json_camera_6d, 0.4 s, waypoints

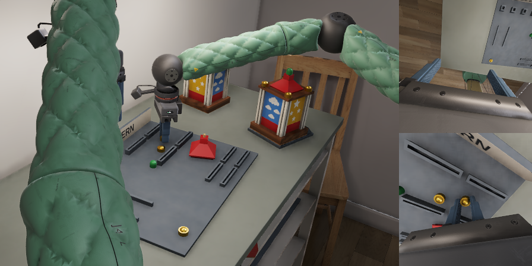R -105 8 1384, -8 87 48, -26 -49 83, 22. L -175 -10 753, -8 87 48, 52 -38 77, 110. Base. Camera 709, 8 -87 -48
{"right": {"position": [-0.105, 0.008, 1.384], "rotation": [-0.961, 0.057, -0.270, -0.263, -0.487, 0.833], "gripper": 0.022}, "left": {"position": [-0.175, -0.010, 0.753], "rotation": [-0.849, -0.314, 0.424, 0.521, -0.375, 0.766], "gripper": 0.110}, "base": [0.000, 0.000, 0.000]}

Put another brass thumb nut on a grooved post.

{"right": {"position": [-0.090, -0.072, 1.390], "rotation": [-0.744, 0.268, -0.612, -0.663, -0.410, 0.627], "gripper": 0.016}, "left": {"position": [-0.175, -0.011, 0.753], "rotation": [-0.849, -0.315, 0.424, 0.521, -0.375, 0.767], "gripper": 0.110}, "base": [0.000, 0.000, 0.000]}
